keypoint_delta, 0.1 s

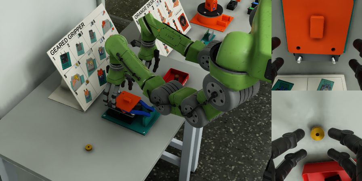R 50 1236 1494, 0 100 0, 56 0 83, 34, tips 18 -25 146, 18 25 147, -18 25 147, -18 -25 146. L -76 1193 1291, 0 100 0, -50 0 -87, 109, tips 18 63 147, 18 -63 147, -18 -63 147, -18 63 147. Base. Camera 2130, 0 67 74, 100 0 0

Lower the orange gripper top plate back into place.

R500500500497500496502500504t500500500i500500500m500500500r500499501 L508493496511500519489500480t500488500i500512500m500511500r500489500
